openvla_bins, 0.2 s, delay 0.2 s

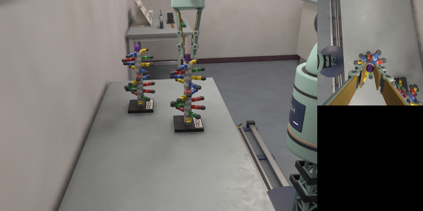R 113 -208 1229, 0 97 24, -97 -5 23, 25. Camera 645, -4 -91 -41

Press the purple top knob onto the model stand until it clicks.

127 131 129 128 128 128 0
